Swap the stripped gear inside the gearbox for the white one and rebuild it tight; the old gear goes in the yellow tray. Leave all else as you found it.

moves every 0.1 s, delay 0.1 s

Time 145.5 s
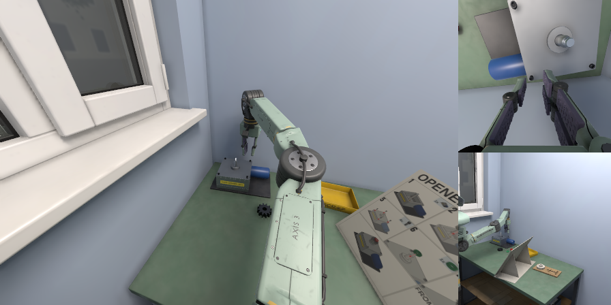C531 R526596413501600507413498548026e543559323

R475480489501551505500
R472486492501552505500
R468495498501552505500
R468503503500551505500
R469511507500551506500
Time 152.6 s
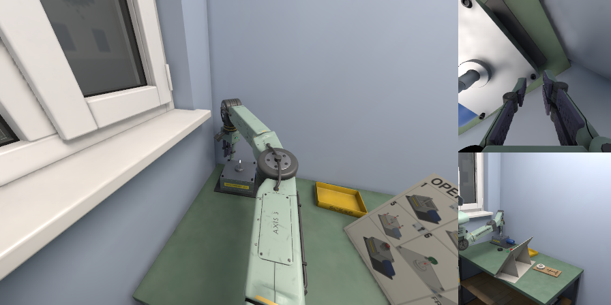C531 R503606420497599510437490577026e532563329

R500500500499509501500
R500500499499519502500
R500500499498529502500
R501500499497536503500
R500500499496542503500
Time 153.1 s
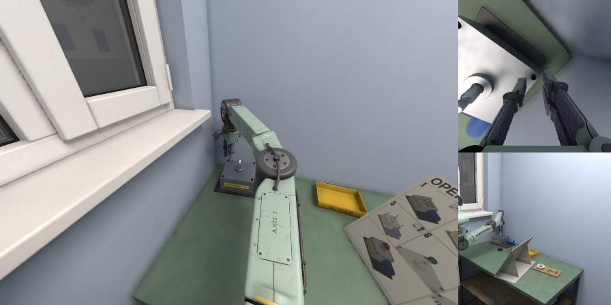C531 R503606419497600509458490590026e531563329

R501500498496546503500
R500500498497547503500
R500500498497546502500
R500500499496543502500
R500500499497539501500
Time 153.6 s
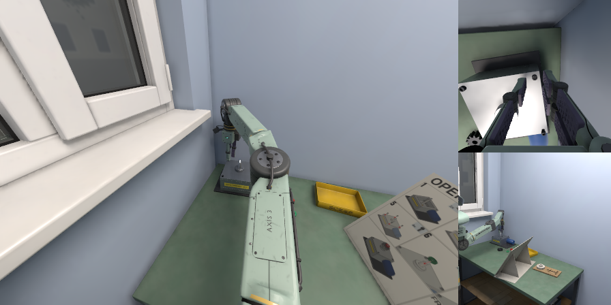C531 R503606418498600504543497590026e527562330

R501501499498532501500
R500501499498524501500
R500500500499514500500
R499500500
hold
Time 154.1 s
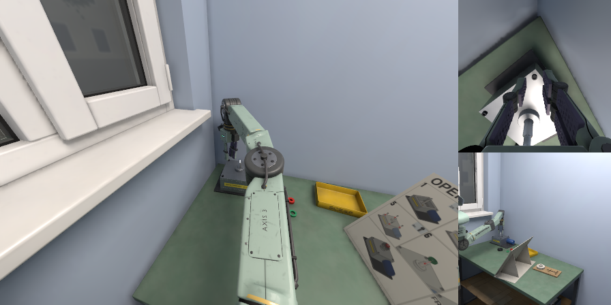C531 R503606418498600502578500563026e524563330

hold
R501504499499500501492
R501508499
R501510499
R500509500
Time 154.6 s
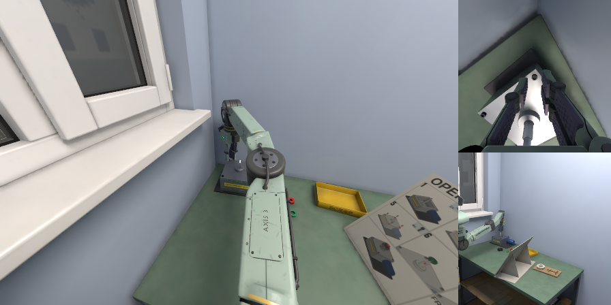C531 R504608418497600501578501563022e525563330

R500505500
hold
hold
R500500500500500500482
hold
R500501500
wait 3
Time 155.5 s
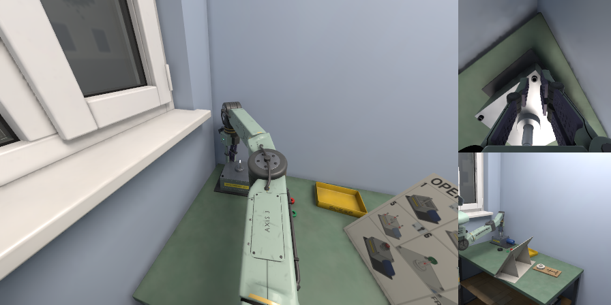C531 R504610418497600501578501563018e527564330

hold
hold
hold
hold
hold
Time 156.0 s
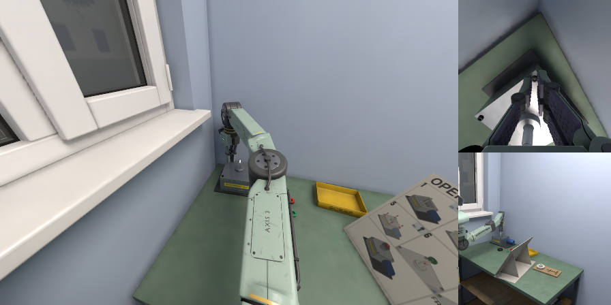C531 R504610418497600501578501563008e527564330

hold
R501500501501477499500
R502500503501453499500
R502500503501442499500
R501500503502441499500
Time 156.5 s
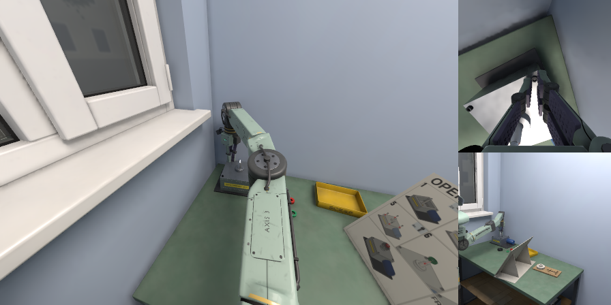C531 R504610418497600501554501584008e526565331

R500500503502441499500
R499500503501441499500
R499500502501442499500
R498500502501441499500
R498500501501442499500
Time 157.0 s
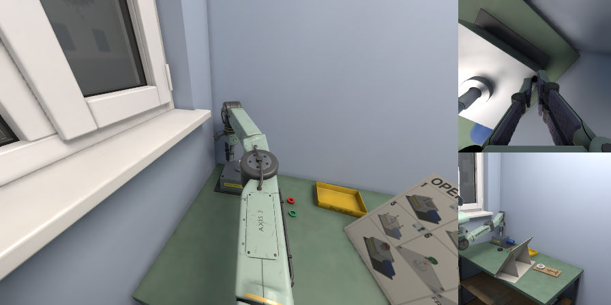C531 R504610420498600501464498593008e521566332

R497501501501441499500
R497501500501441499500
R498501499501446499510
R499501498501463499508
R500501498500484500500
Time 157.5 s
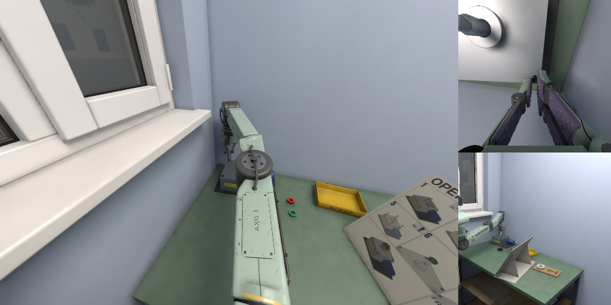C531 R503610421498600502401498515008e519566332

hold
hold
hold
hold
R502500500499521500500
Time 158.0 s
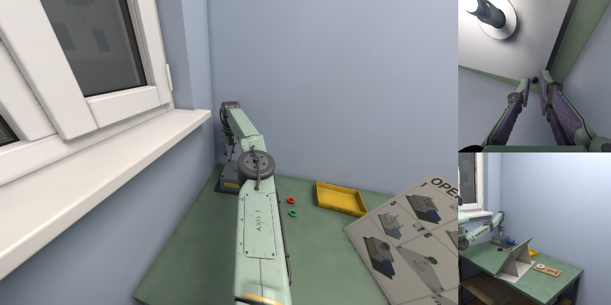C531 R503610421498600502400498492016e520566332

R503500500499543500500
R503500500499554500500
R503500499499554501500
R502500498499555501500
R502500498499554501500
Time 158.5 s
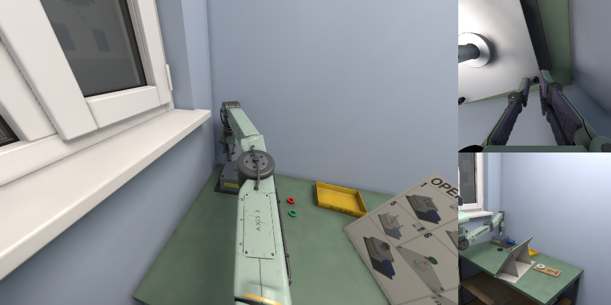C531 R504610420498600501418498557016e520566332

R501500497499555501500
R501500497499555501500
R501500497499554501500
R499500497498554501500
R499500497498555501500
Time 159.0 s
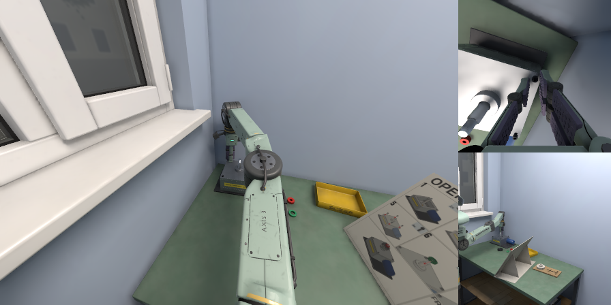C531 R504610419498600502501498600016e524565331

R499500497499555501500
R499500497499554501500
R498500498499550501492
R498501499499533501500
R499500500500515500500
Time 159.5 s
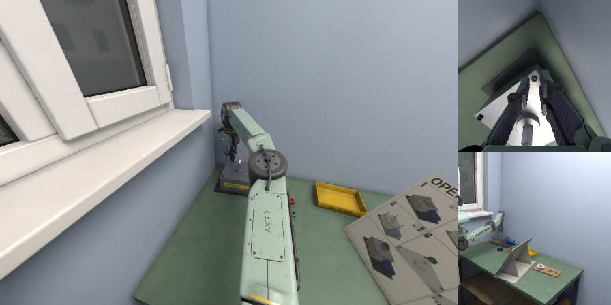C531 R504610418497600501577501564016e527564331

hold
hold
R502500501501478500497
R502500502501457500500
R502500503501446499500
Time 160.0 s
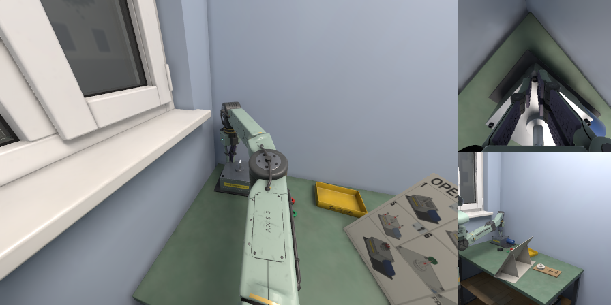C531 R504610418497600502584501554009e527564330

R502500503501446499500
R501500503502447499500
R501500503502446499500
R500500503501446499500
R499500502501446499500
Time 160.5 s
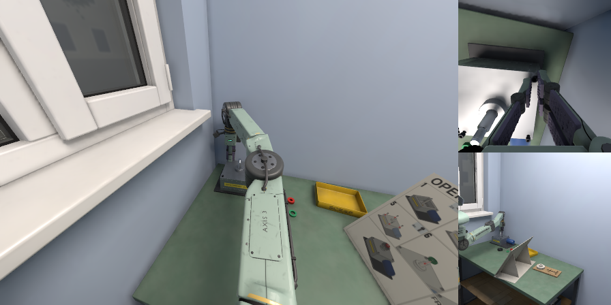C531 R504610419497600501502499600009e524565331

R499500502501446499500
R498500501501446499500
R498500501501446499500
R498500500501445499500
R498500500501445499500
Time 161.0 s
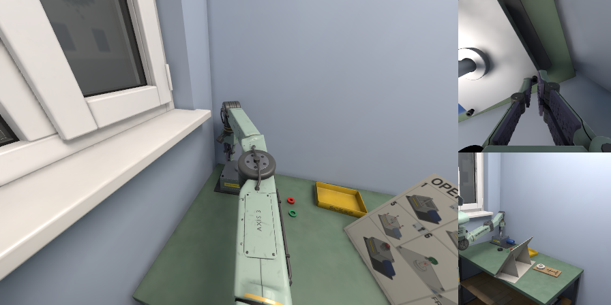C531 R504610421498600502419497559009e520566332

R498500499501450499507
R499500499500467499500
R500500498499486500500
hold
R500501500500499500500
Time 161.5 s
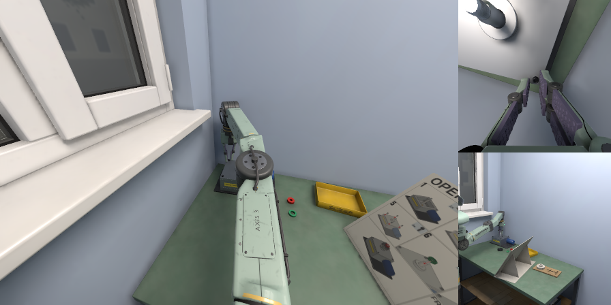C531 R503610421498600502400498493016e519566332

hold
hold
hold
hold
R501500500500522500500
R502500500499544501500
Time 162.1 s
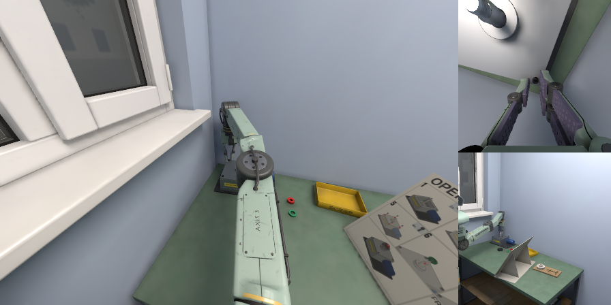C531 R503610421498600502400498495016e519566332

R503500499499553501500
R503500499499554501500
R503500498499553501500
R502500498499555501500
R501500497498554501500
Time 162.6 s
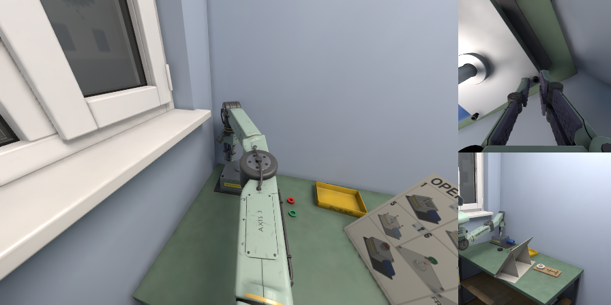C531 R504610420498600502437497578016e521566332

R501500497498555501500
R500500497499554501500
R500500497499555501500
R499500497499555501500
R499500497499555501500
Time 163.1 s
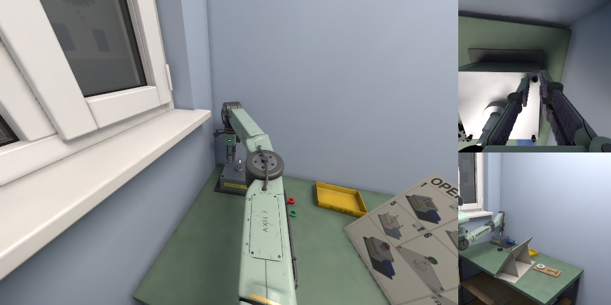C531 R504610419498600501520499598016e525565331

R499500497499554501500
R498500498499551501491
R498500499499533501500
R499500500499514501500
R500500500500504500500
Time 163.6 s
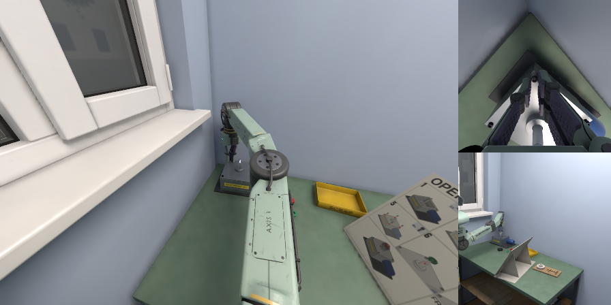C531 R503610418497600502588502547009e528565330

R501500500500501500500
hold
hold
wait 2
R501500501501478499500
R502500502501457499500
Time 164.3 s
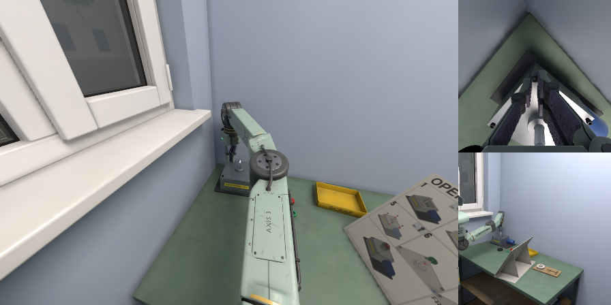C531 R503610418497600501589502545008e527565330

R502500503501447499500
R502500503501445499500
R501500503502445499500
R501501503501445499500
R500501503501445499500
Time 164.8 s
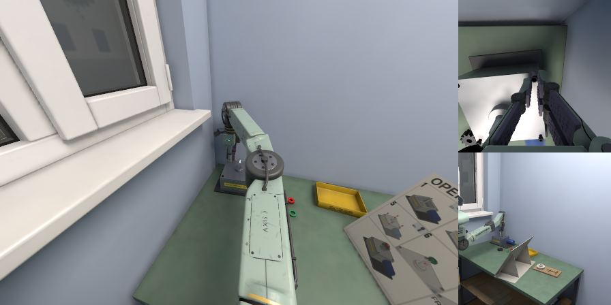C531 R504610419497600501522499598008e525565331

R499501502501447499500
R499501502501447499500
R499501501501446499500
R498501501501446499500
R498501500501446499500
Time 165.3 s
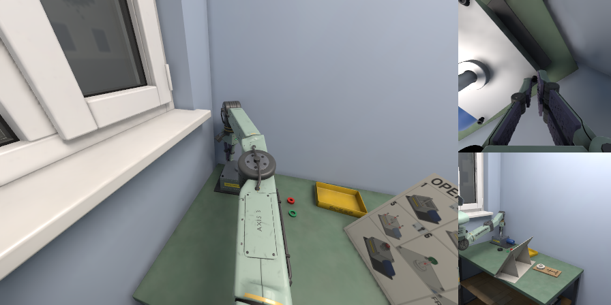C531 R504610420498600501431498573008e520566332

R498501500501445499500
R498501499501449499508
R499501499500466499500
R500501499500486500500
hold
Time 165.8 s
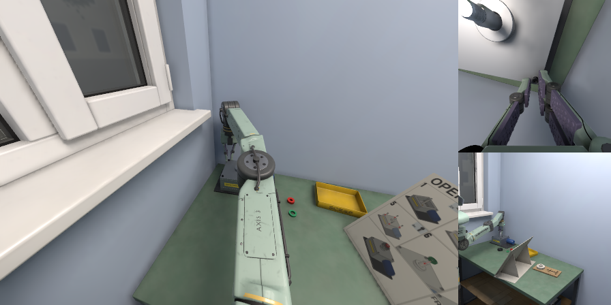C531 R503610421498600502400498495016e519566332

R500500500
hold
hold
hold
R501500500499521500500
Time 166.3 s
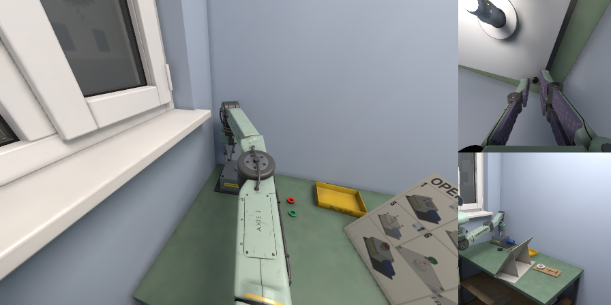C531 R503610421498600502400498492016e520566332

R503500500499543500500
R503500499499554501500
R503500498499553501500
R503500498499555501500
R501500498498554501500
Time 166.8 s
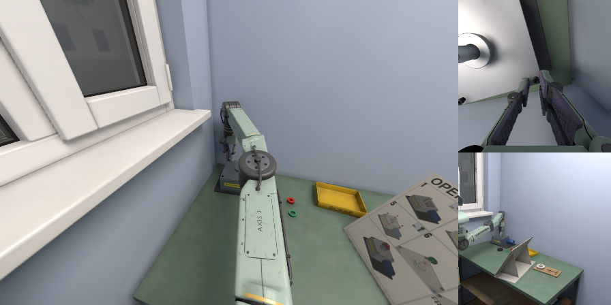C531 R504610420498600502418497557016e521566332

R501500498499554501500
R501500497499554501500
R501500497499555501500
R500500497498555501500
R499500497498554501500
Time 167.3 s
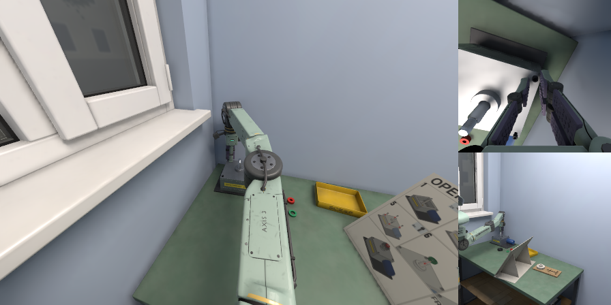C531 R505610419498600501491498600016e524566331

R499500497499553501500
R498500497499555501500
R498500498499551501491
R498500499499534501500
R500500500500514500500
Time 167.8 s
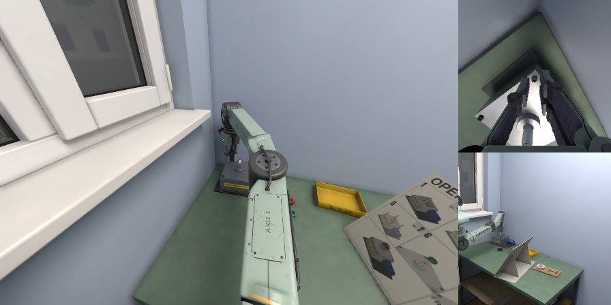C531 R504610418497600501583501556016e527565331

R500500500500504500500
hold
hold
hold
hold
R502500501501478500500
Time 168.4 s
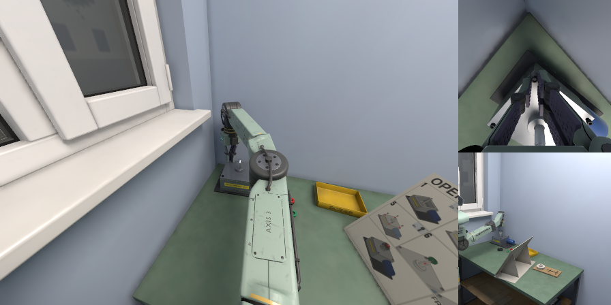C531 R503610418497600501589502545009e527565330

R502500502501456499500
R502500503501446499500
R502500503501445499500
R501500503502446499500
R501500503502446499500
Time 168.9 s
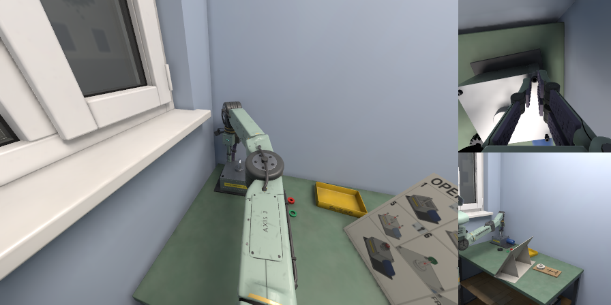C531 R504610419497600501530500595009e525565331

R500500503501447499500
R499500502501446499500
R499500502502445499500
R499500502501445499500
R498500501501446499500
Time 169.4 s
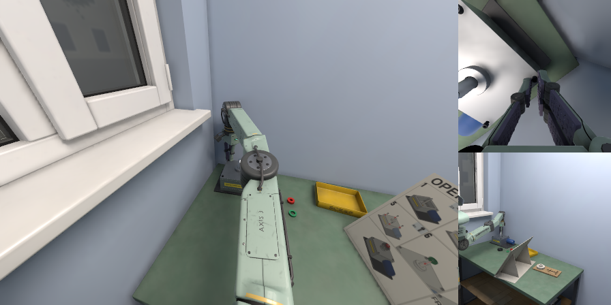C531 R504610420498600502438497579009e522566332

R498500500501446499500
R498500500501446499500
R498500499501449499507
R499500499500467499500
R500500499500486500500
